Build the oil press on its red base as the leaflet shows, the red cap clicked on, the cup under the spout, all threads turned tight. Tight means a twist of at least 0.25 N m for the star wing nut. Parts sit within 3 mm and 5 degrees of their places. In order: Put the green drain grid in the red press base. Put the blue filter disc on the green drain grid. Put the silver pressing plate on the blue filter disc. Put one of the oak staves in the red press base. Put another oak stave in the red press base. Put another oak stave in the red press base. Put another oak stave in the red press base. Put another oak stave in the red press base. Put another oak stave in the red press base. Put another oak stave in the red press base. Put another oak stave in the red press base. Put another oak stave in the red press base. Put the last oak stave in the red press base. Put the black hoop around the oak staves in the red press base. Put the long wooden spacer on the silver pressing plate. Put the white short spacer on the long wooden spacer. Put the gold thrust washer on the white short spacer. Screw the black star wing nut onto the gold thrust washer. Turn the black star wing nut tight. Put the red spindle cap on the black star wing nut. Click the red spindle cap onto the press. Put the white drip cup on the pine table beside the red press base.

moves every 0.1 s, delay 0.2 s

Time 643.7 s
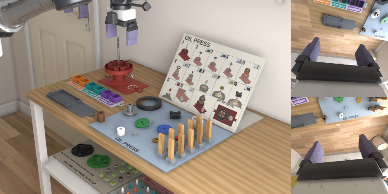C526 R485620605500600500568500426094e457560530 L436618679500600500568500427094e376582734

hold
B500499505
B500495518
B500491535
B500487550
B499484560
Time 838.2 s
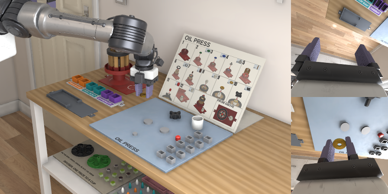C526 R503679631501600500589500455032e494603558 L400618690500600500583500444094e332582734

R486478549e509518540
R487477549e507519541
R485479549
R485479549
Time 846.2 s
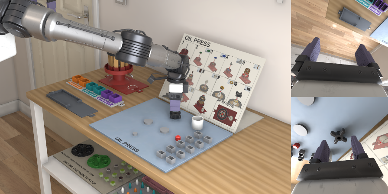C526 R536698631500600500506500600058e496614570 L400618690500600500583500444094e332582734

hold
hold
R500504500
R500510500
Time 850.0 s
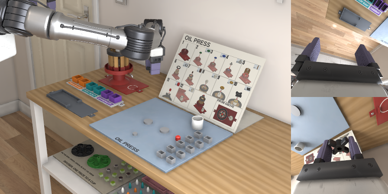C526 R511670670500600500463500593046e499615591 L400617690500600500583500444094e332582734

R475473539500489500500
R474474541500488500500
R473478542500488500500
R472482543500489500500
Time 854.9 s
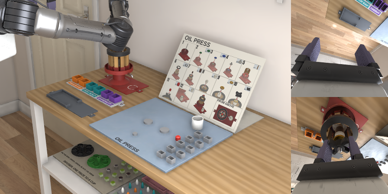C526 R475663725500600500593500464046e478628644 L400618690500600500583500444094e332582734

R500501501500557500500e496507501
R501501500500556500500
R501501500500556500500
R501501500500557500500
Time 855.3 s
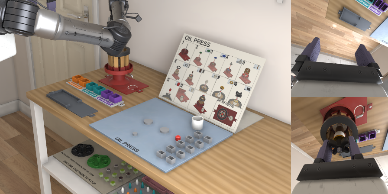C526 R475663725500600500536500407046e476631645 L400618690500600500583500444094e332582734

R501501500500557500500
R501501500500557500500
R501501500500557500500e493509502
R501501500500553500518
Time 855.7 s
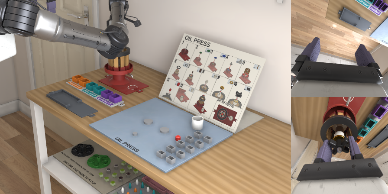C526 R475663725500600500454500411046e473636646 L400618691500600500583500444094e332582734

R501501500500533500500
R501501500500512500500
hold
R500500500500501500500
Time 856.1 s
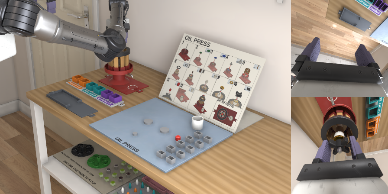C526 R475663725500600500417500444060e471638646 L400618691500600500583500444094e332582734

hold
hold
hold
R499500500500476500500
R499500500500453500500
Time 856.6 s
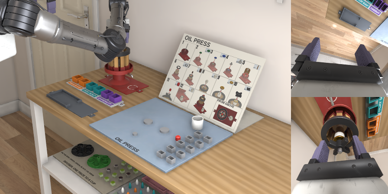C526 R475663725500600500417500445064e471638646 L400618690500600500583500444094e332582734

R501500500500445500500
R501500500500444500500e510487497
R500500500500443500500
R500499500500444500500
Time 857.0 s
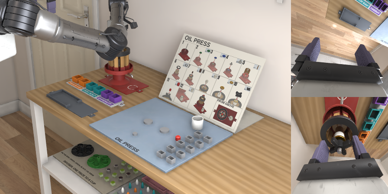C526 R475663725500600500468500405064e474634645 L400618690500600500583500444094e332582734

R500500500500444500500
R500500500500443500500
R500500500500443500500
R500500500500444500500
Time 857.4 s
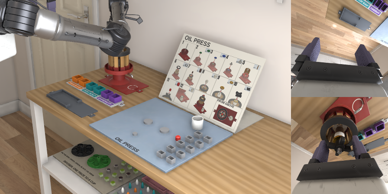C526 R475663725501600500550500413064e477631644 L400618690500600500583500444094e332582734

R500499500500444500500e506489498
R500500500500444500500
R501500500499444500500
R500500500499444500500
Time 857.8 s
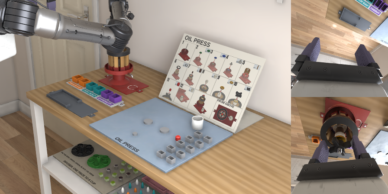C526 R475663725500600500598500480064e479627644 L400618690500600500583500444094e332582734

R500500500500443500500
R500500500500443500500
R500500500500444500500
R499500500500444500500e504490499
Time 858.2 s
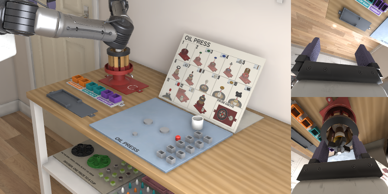C526 R475663725500600500580500560064e480624644 L400618691500600500583500444094e332582734

R500500500500444500500
R501499500500444500500
R500500500500443500500
R500500500500443500500
